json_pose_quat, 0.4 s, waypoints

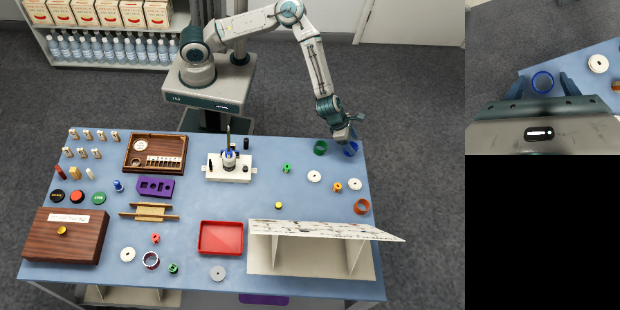R 234 670 55, 5 61 -79, 100 -8 0, 70. Base. Camera 1119 402 1234, -52 -12 -84, -23 97 0
{"arm": {"position": [0.234, 0.670, 0.055], "rotation": [0.218, -0.696, -0.642, -0.236], "gripper": 0.070}, "base": [0.000, 0.000, 0.000]}

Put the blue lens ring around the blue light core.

{"arm": {"position": [0.234, 0.670, 0.031], "rotation": [0.220, -0.693, -0.644, -0.236]}}
